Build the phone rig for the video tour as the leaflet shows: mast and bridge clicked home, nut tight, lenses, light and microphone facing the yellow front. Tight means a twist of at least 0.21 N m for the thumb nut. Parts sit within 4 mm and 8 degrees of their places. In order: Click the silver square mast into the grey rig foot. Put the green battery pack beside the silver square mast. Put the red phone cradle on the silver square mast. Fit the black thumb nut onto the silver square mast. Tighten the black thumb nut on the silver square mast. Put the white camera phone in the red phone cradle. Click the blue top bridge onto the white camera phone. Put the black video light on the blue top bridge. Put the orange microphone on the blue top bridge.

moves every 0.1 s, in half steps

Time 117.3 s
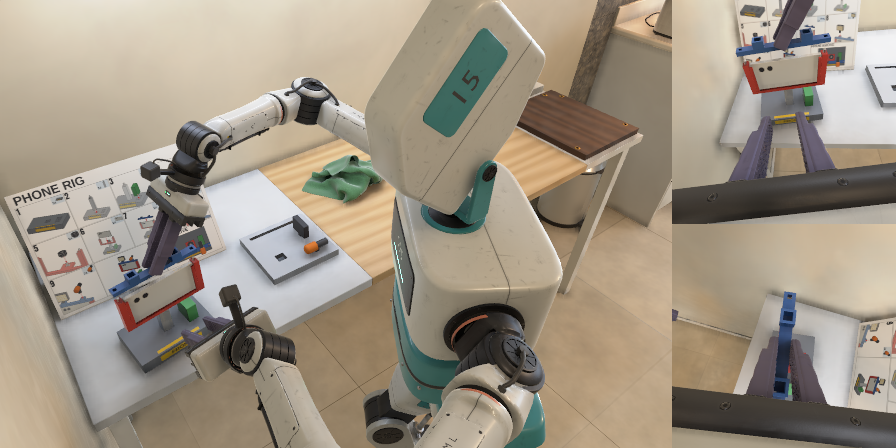C540 R410679430460584462431499572017e484632514 L437685400443555561572499569033e509632293

hold
hold
R500506502
R500514504
R500516504
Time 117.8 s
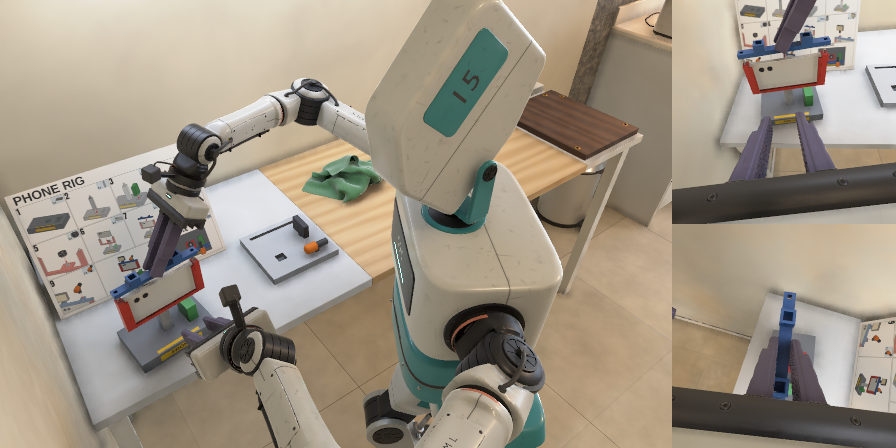C540 R410681431460584463431499572017e484633514 L438685400443555561572499569033e509632293

R502512502
R502510500
R500510500
R500512500
R500514500
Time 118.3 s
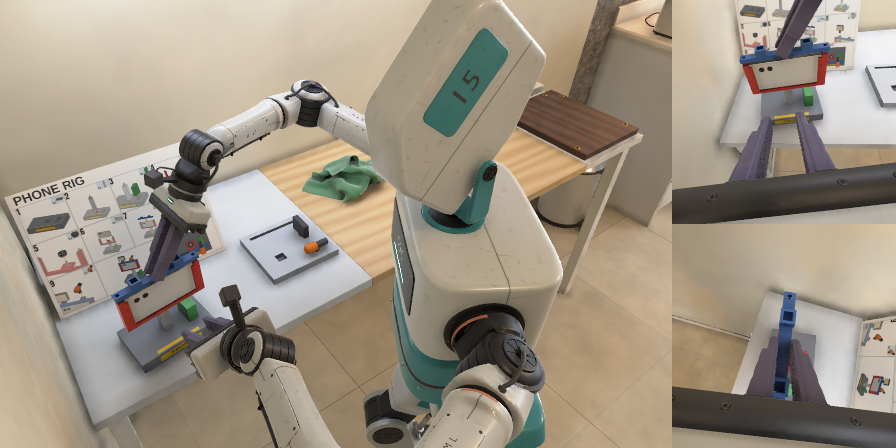C540 R410684431459583462431499573017e484634515 L438685400443555561572499569033e509632293

R500510500
hold
hold
R502512500
R502522500
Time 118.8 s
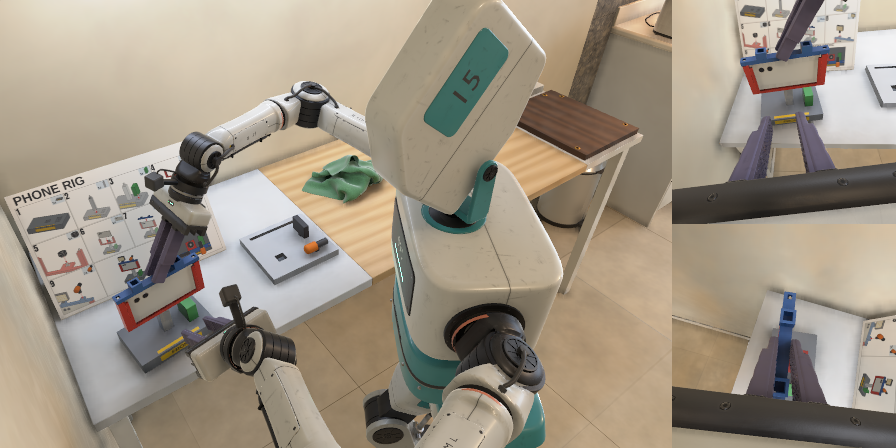C540 R410685431460583462431500572017e484634515 L438685400443555561572499569033e509632293

R502532500
R502540500
R502540502
hold
hold
R502524502
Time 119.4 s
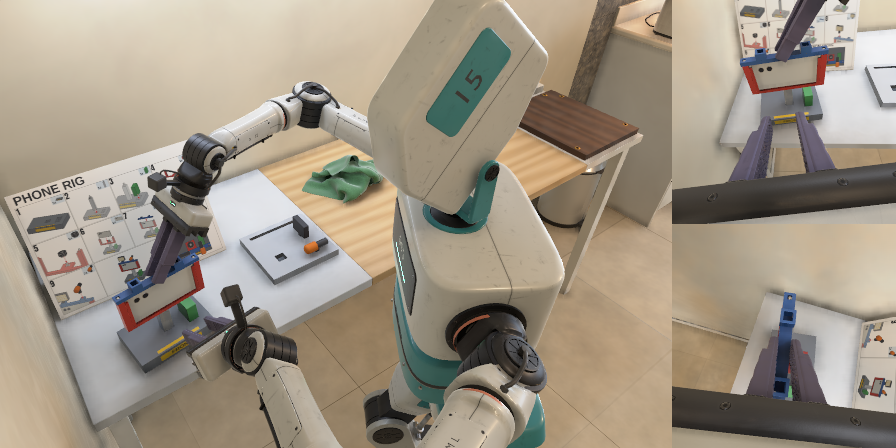C540 R410685431458582461431499572017e484635516 L438685400442555561572499569033e509633293

R502508500
R502500500
R502494500
R502492500
hold
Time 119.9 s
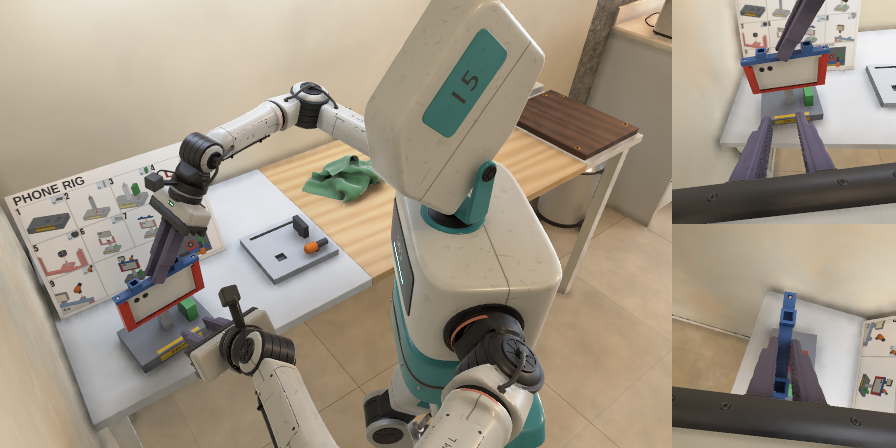C540 R410685431460583462431500572017e484635515 L437685400443555561572499569033e509632293

hold
R502492500502502500515
hold
hold
hold
hold
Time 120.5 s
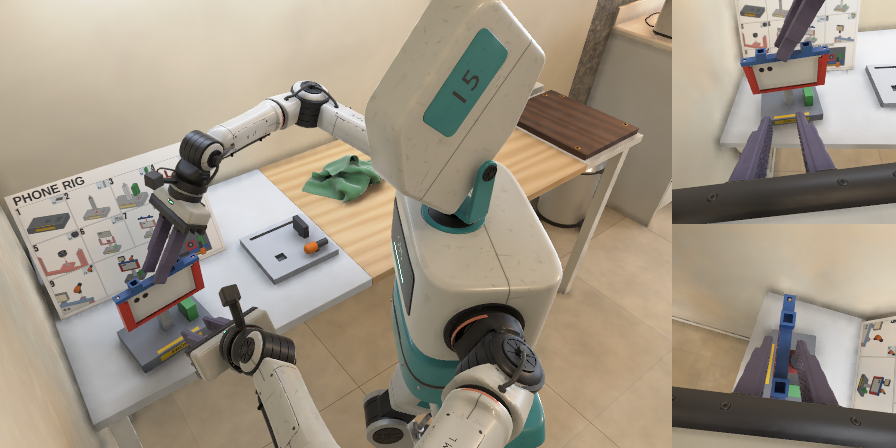C540 R410683430459583462431499573032e484634515 L437685400443555561572499569033e509632293

hold
hold
hold
hold
R504476506
R511450513
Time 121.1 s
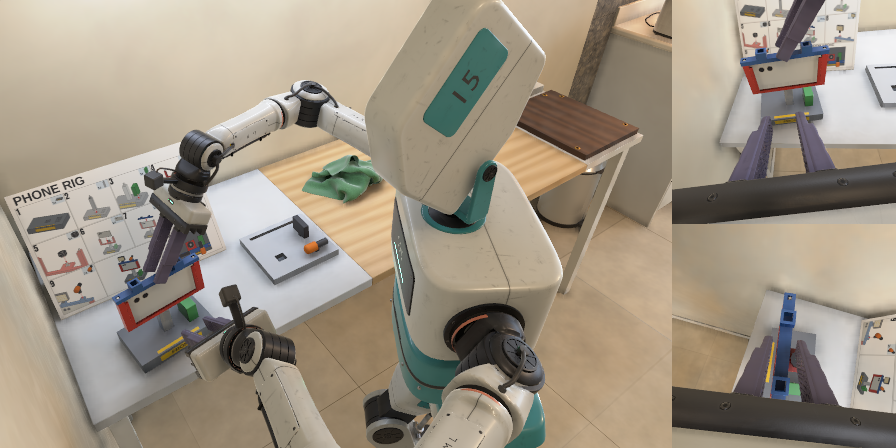C540 R411682431459584463431499573032e484633515 L437685400443555561572499569033e509632293

R530444536
R547460559500502498540e545482552
R558484575500504498540
R564504581500504498540
R564518585500502498540
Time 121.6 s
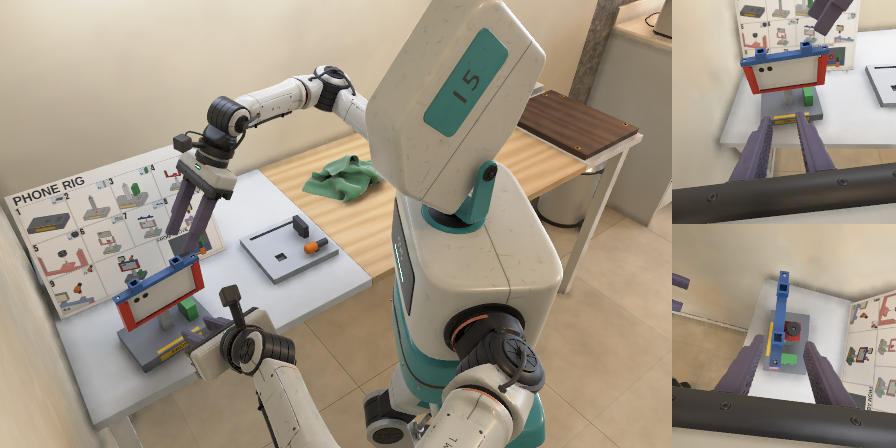C540 R423674447459584464433499575066e496631529 L438685400443555561572499569033e509632293

R564524585500502498500
R564530583500504498500
R564532583
R562534583502502498500
R562536581502504498500
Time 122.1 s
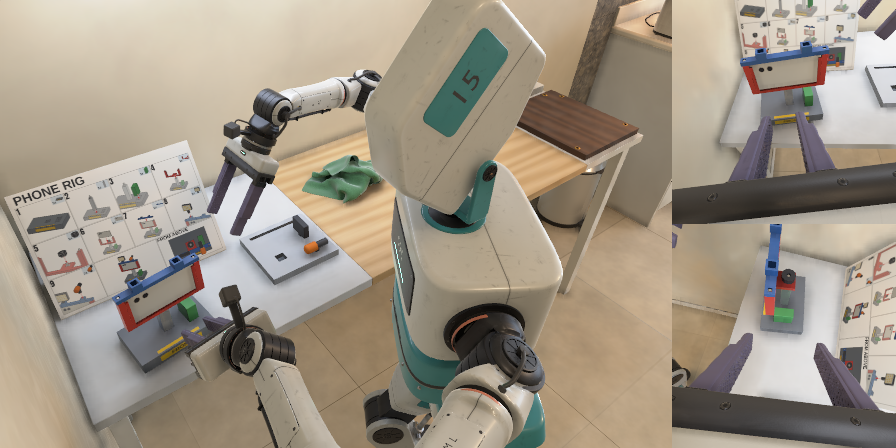C540 R440681470458584465435499576084e520642546 L438685400443555561572499569033e509632293

R562536581
R560536581500502498500
R560536581500504498500
R560538581
R560540579500504498500e602542495
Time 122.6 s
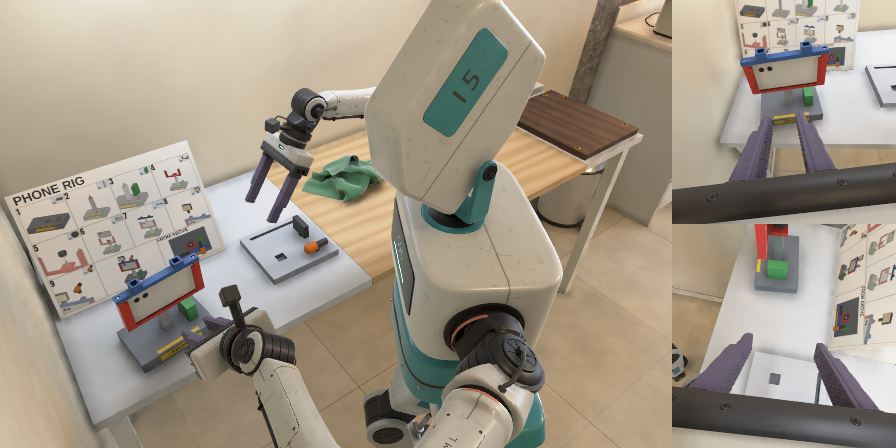C540 R457691492457584466438499578084e549653551 L438685400443555561572499569033e509632293

R560544579e599542487
R556546579502504498500e593536481
R556550577e587528477
R550556571500504498500e578526472
R543564562500504498500e563520473
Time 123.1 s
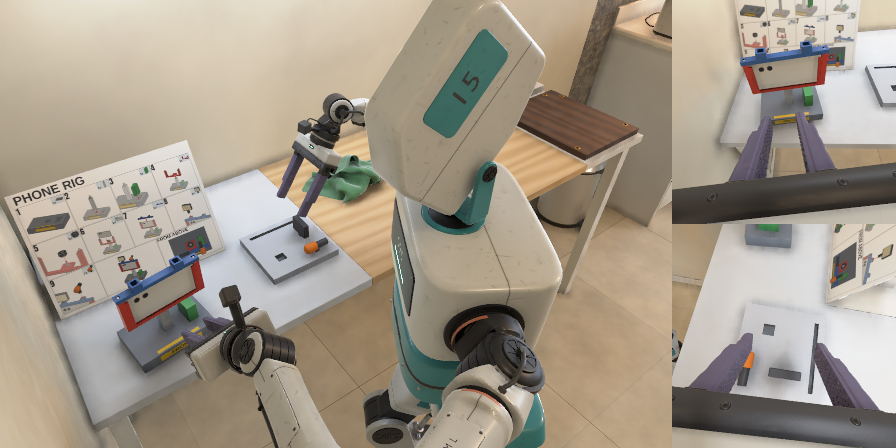C540 R472704513456584468441500580084e574663546 L438685400443555561572499569033e509632293

R526564541e541508482
R513560521502502498500e518502491
R504536508e508502496
hold
hold
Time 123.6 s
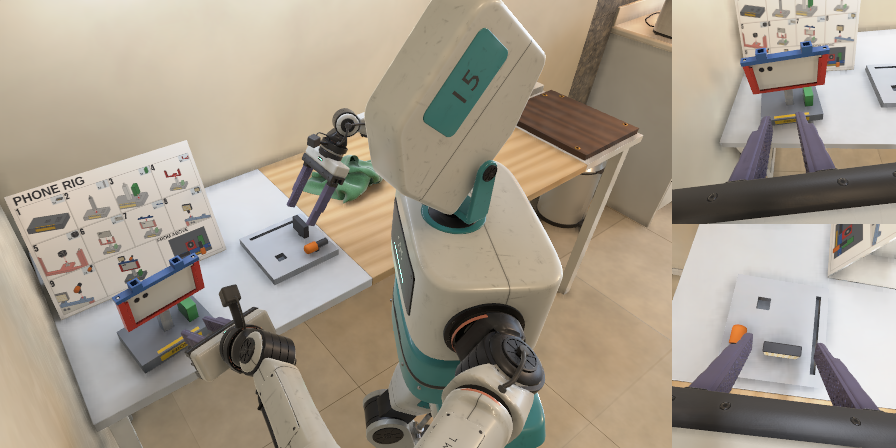C540 R476716519456584469442500581084e580664543 L438685400443555561572499569033e509632293

hold
R498518498
R494538496500502500500
R492542494
R494538496
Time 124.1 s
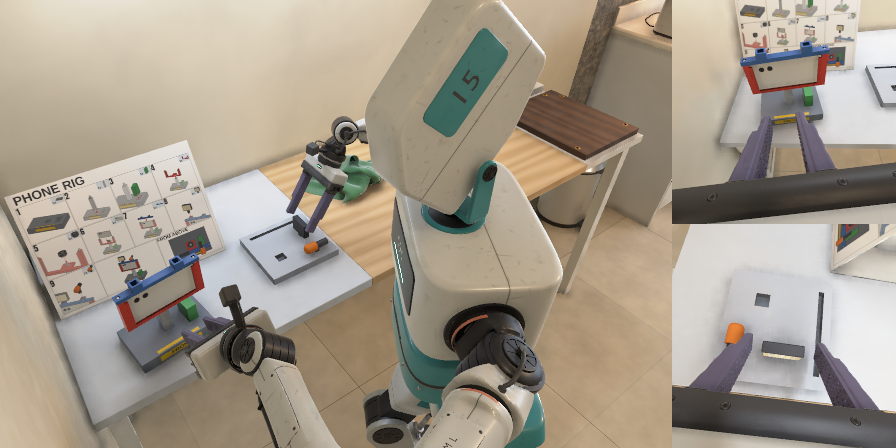C540 R475722518456585469442500582084e579663544 L438685400443555561572499569033e509632293

R496530498
R498522498
R498512498e496506500
hold
hold
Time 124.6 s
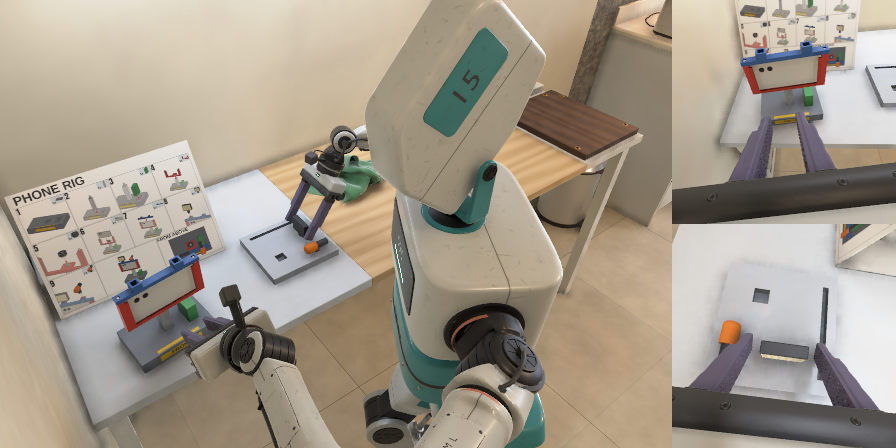C540 R474727517456585469442500582084e578664544 L438685400443555561572499569033e509632293

R500500500500500500460
R500500500500500500460
R500500500500500500460
hold
hold
R500500500500500500460
R500500500500500500490
R500500500500500500490
R500500500500500500490
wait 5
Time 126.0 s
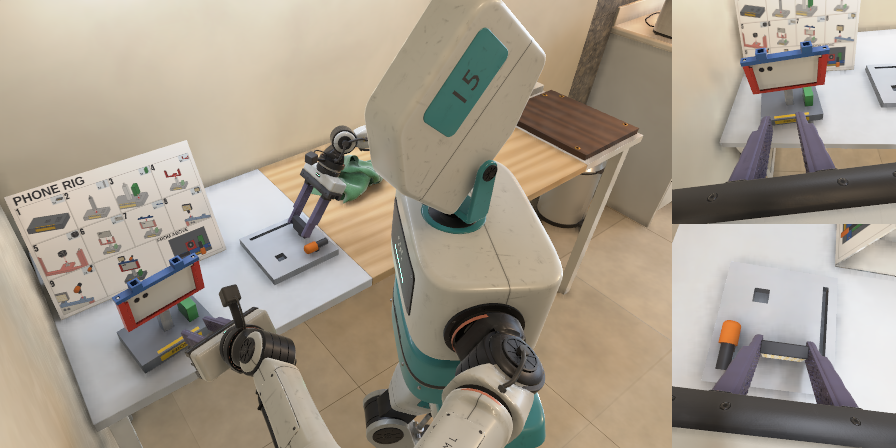C540 R474727517456585469442500582057e578664544 L438685400443555561572499569033e509632293

R500472500
R498440498500502500500
R484420491500512500500e488498505
R467414480500522500500e469494514
R448418469500528500500e441486523
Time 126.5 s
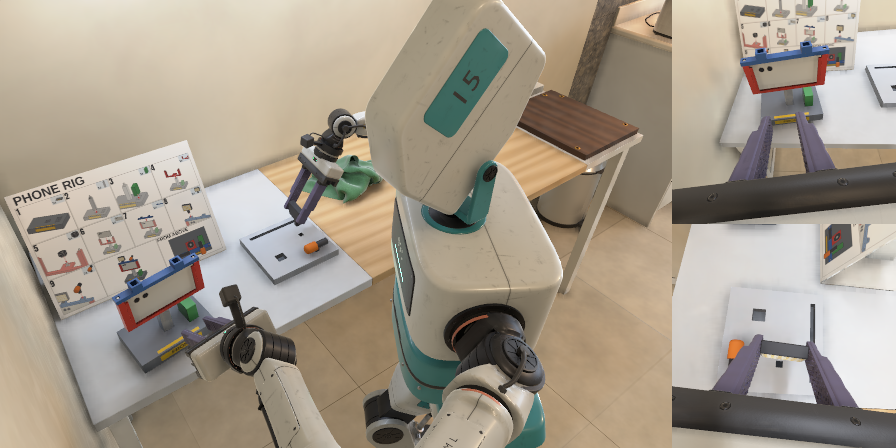C540 R471711515454585474450500587057e576663545 L438685400443555561572499569033e509633293

R432430456498530500500
R422440452498530500500
R421448448500530500500
R417450446500530502500
R417454446500532502500
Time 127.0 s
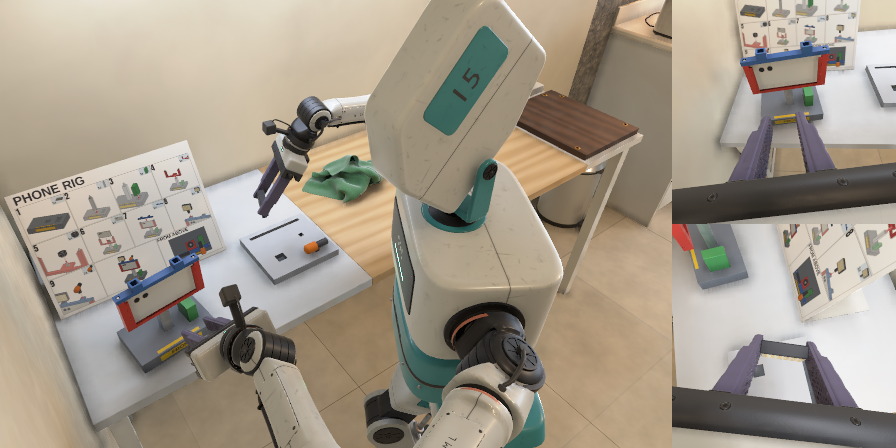C540 R453696504449585486473500596057e546652551 L437685400443555561572499569033e509632293

R419456444500532502500
R421458440500530502500
R425456436500530502500
R429456432500530502500
R436456427500530502500e390444428
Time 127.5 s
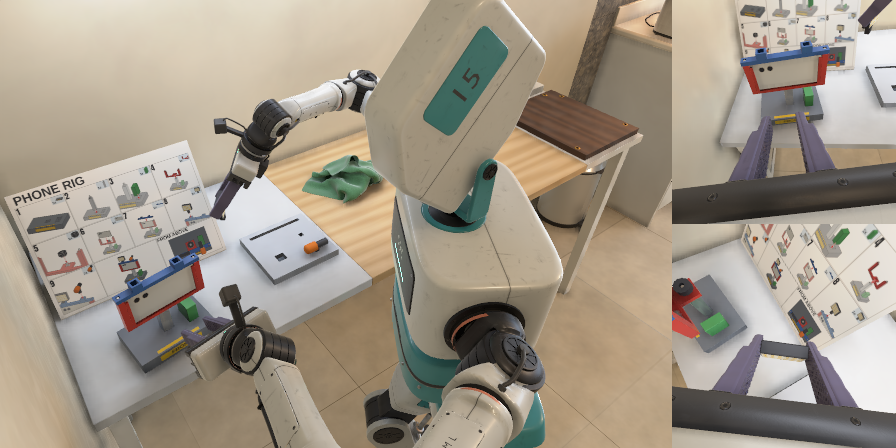C540 R429683486447585503505499600057e511639542 L437685400443555560572499569033e509632293

R440456423500532502500e400440417
R446454419500532502500
R450456417500530502500
R456456414500528502500
R461456410500530502500
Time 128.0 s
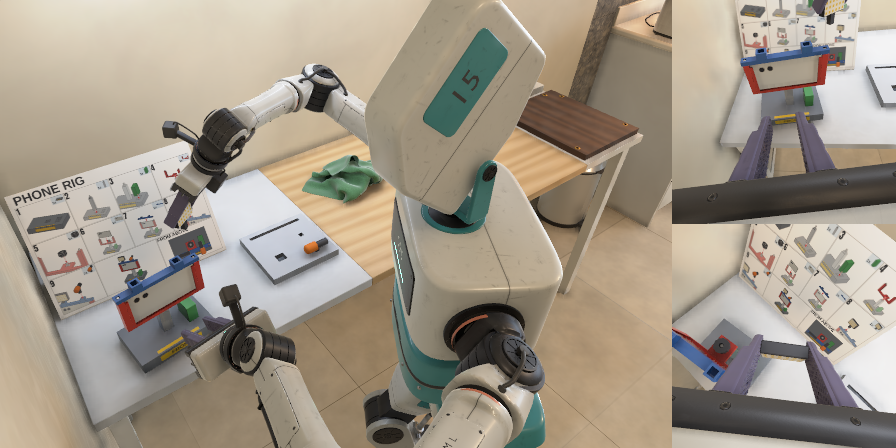C540 R416673466449585517531499595057e487625515 L437685400442555560572499569033e509632293

R465458408500530502500
R467460406500530502500
R467464406500528502500
R469472404502528502500
R471490412502526502500
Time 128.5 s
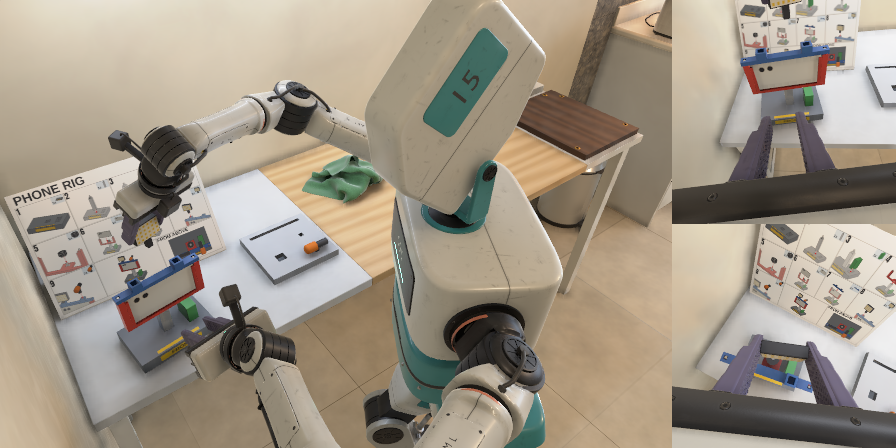C540 R406662438458585532559499581057e477619477 L437685400443555560572499569033e509632293

R474506421500524502500
R481524445500520504500
R489540471500514504500
R494534492500508502500
R498516500
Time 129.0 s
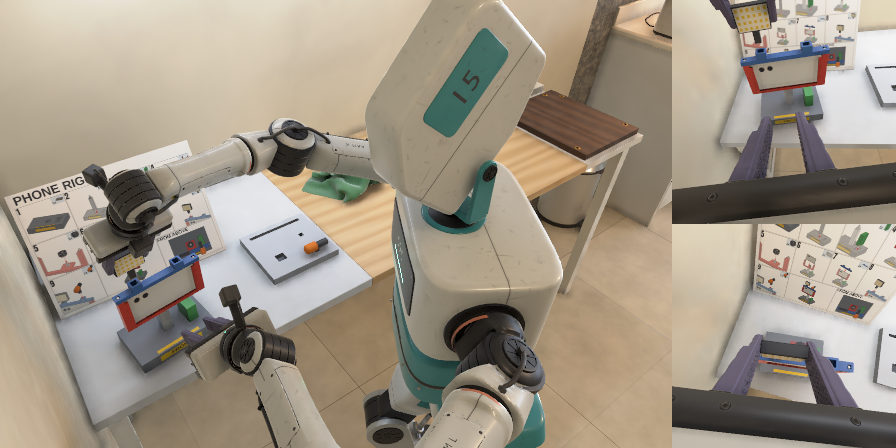C540 R402668425463584539572500569057e477625454 L437685400443555561572499569033e509632293

hold
hold
R498508500
R496516502
R498518502498500500500
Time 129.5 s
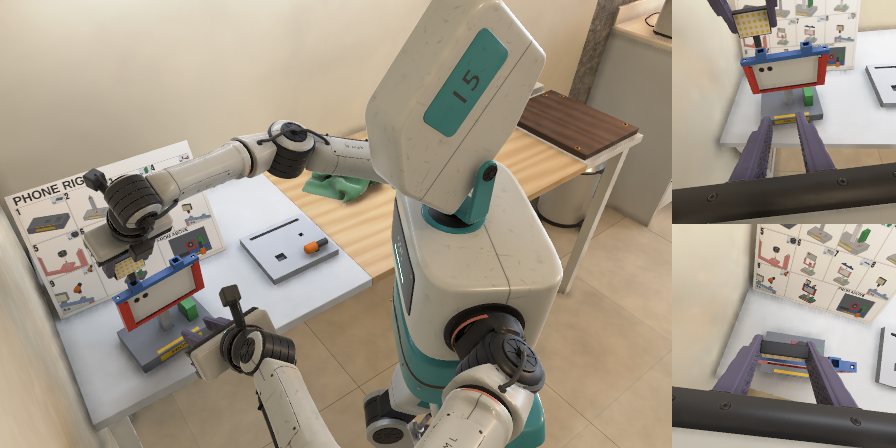C540 R402670425463584539572500569057e477626454 L438685400443555561572499569033e509632293

R500514500
R500510500
R500510500
R500512500
R500518500
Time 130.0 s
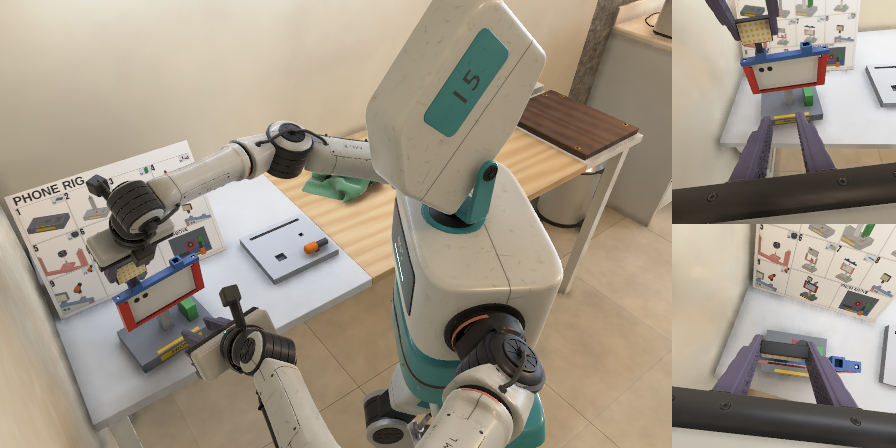C540 R402673426463584538572500569057e476627456 L438685400443555561572499569033e509632293

R500516500
R500514500
R500508500
R500506500
R500506500500500498500
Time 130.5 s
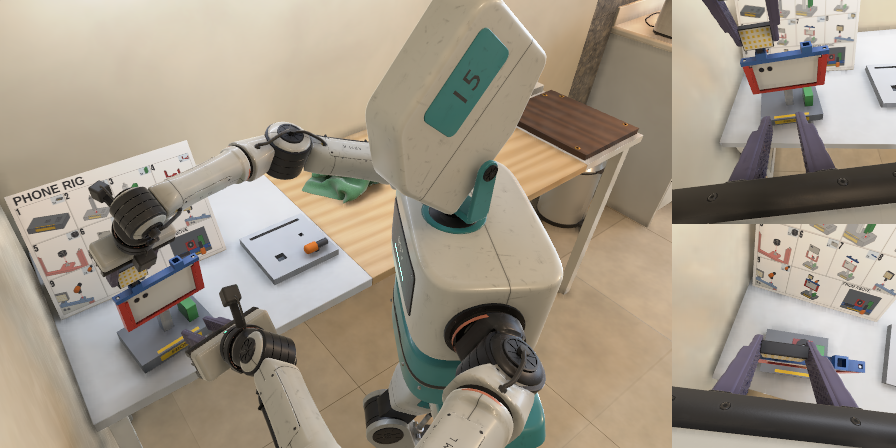C540 R402676426462584538572501569057e475628457 L438685400443555561572499569033e509632293

hold
hold
R500506500500500500515
hold
hold
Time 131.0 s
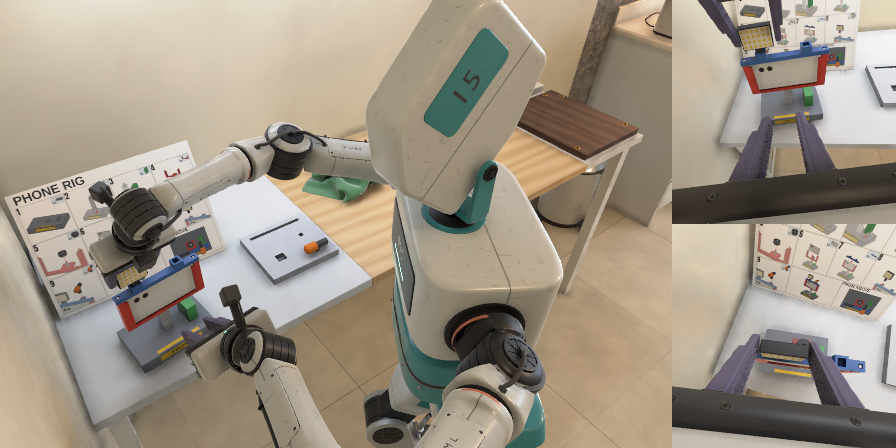C540 R402676425462584539572500569072e475628456 L438685400443555561572499569033e509632293

hold
hold
hold
R502472496 L513508477494500496500
R510442493 L527516451490500491500
R529424485500496500500 L540520430487500487500
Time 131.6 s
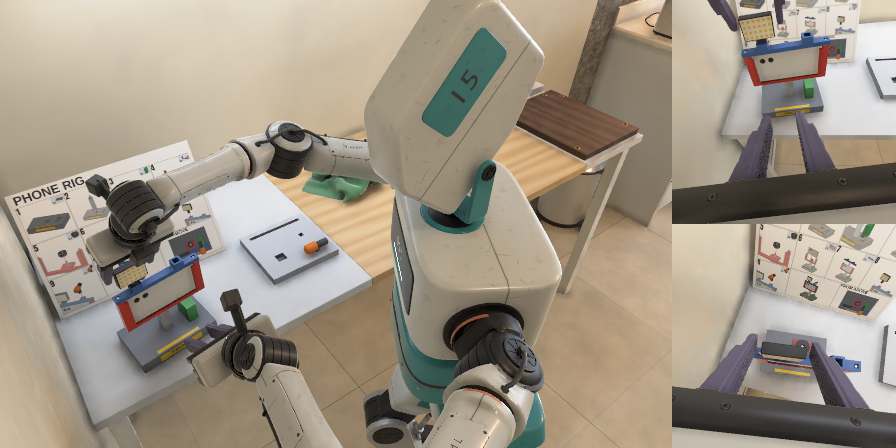C540 R402670425463585538572500569072e477625455 L440687395444559559572500569033e513631290

R547430484500492500530 L544524418483500485500e564490465
R563470489500492500500e508460544 L544524420483500483500
R574514494502490500500e507462558 L544524422483500483500
R582548502502490500500e507466562 L546528418483500483500
R586564508500490498500e503480562 L549528414481500483500
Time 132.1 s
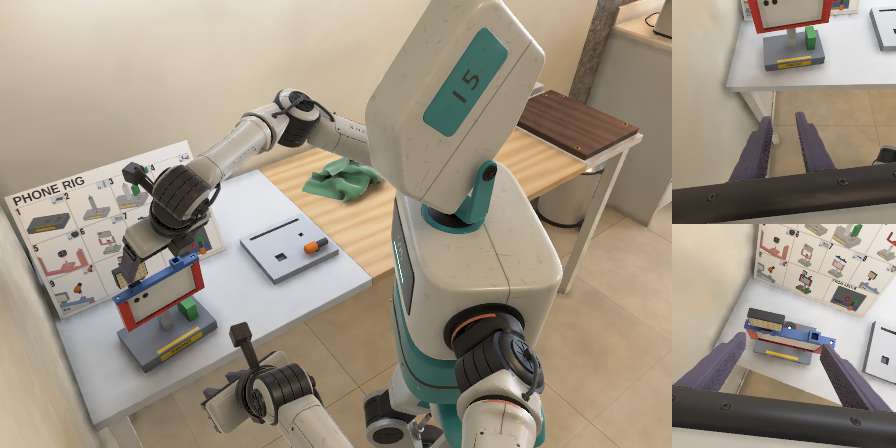C540 R420666422458584536565501576102e479615467 L452693373453574549572500569033e530633282

R583574518500490498500 L548526416481500483500e553540477
R576578532500490498500 L542522426483500485500
R570580544500490496500 L527516447489500487500
R563578555500490496500 L511506479
R557578563500488498500
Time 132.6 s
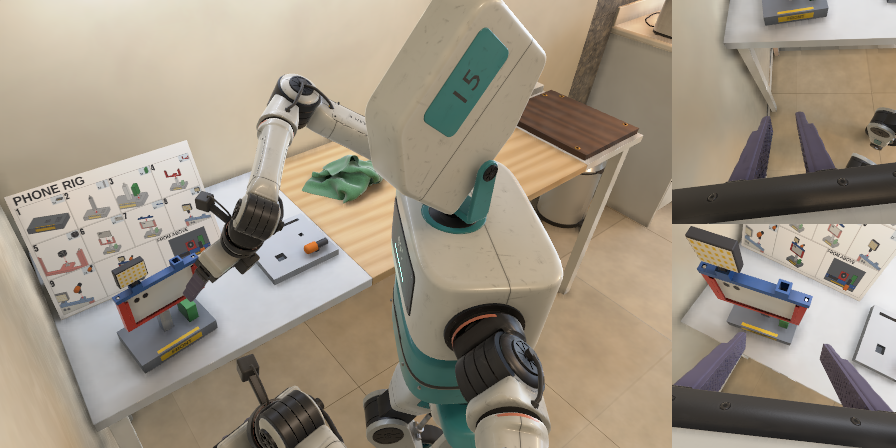C540 R440686432455583531557501582102e478617484 L461697357462583540572499569033e541641278

R553576567500488498500 L500502500498500500500
R548572571500490498500
R544570572502490498500
R540564570502490498500e515524565
R533556562500492498500e517528563
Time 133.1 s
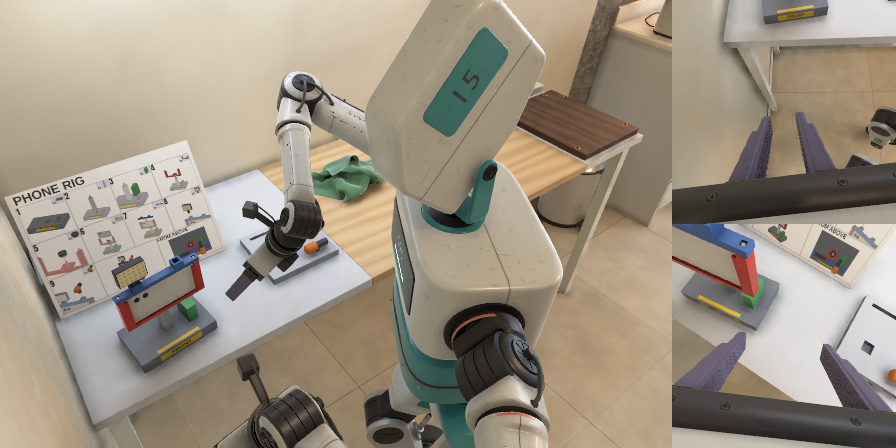C540 R452705450451583526548500588102e481624504 L461698357462584540572500569033e540640278

R522538543500494500500e512532547
R509516518
hold
hold
R500500500
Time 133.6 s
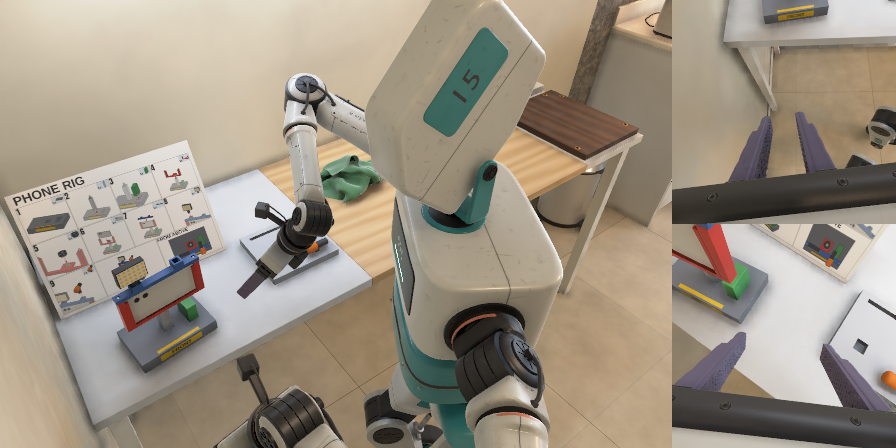C540 R455710456451583525545500589102e482628510 L461698357462584539572500569033e540640278

hold
hold
L498500498
hold
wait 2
B500500495
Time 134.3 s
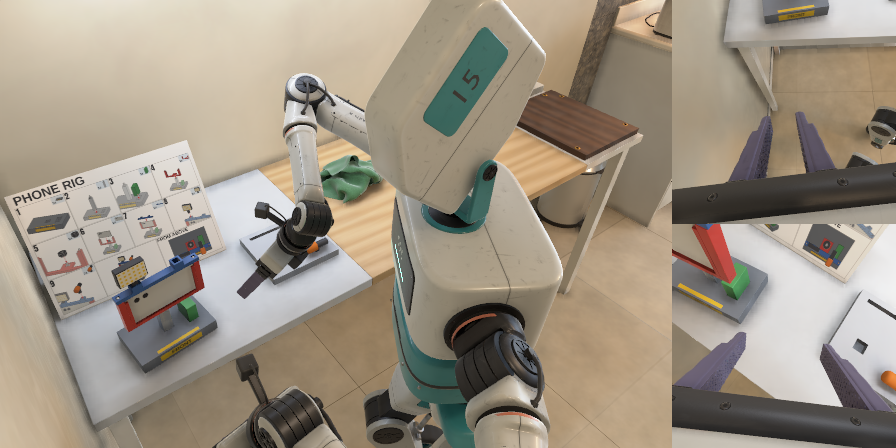C540 R455710456451583525545500589102e482628510 L461698357462584539572500569033e540640278

B500500484
B500500469
R500500502 L500500502 B500500455
B500500444
R500500502 L500500502 B500500436
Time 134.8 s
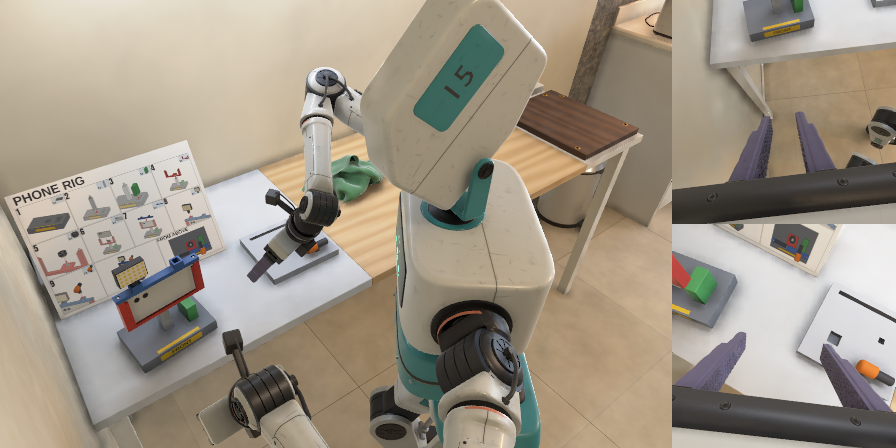C540 R461710470454583531557500582102e495628520 L454698371468584544581500559033e523640282

L498500502 B500500430
R502500502 B500500429
L500500502 B500500431
B500500438
B500500447
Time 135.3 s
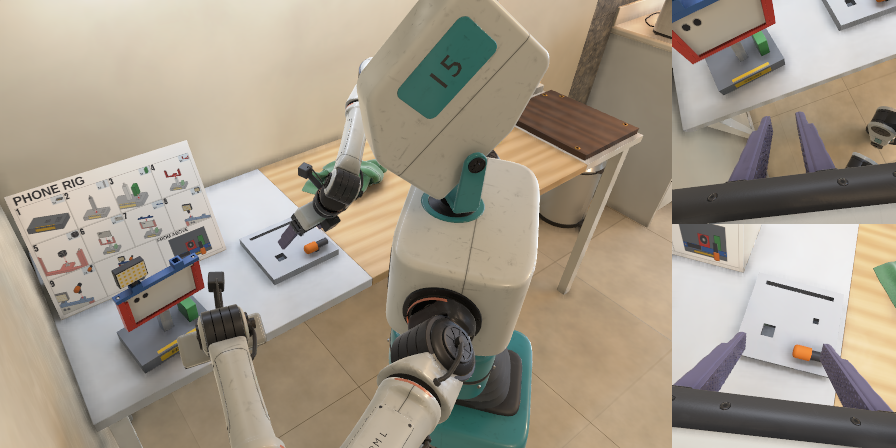C540 R479710494464583542576500565102e525628534 L447698401480584551593500537033e490640297

R498500498 L500500498 B500500459
B500500473
L500500496 B500500488
R498500498
hold
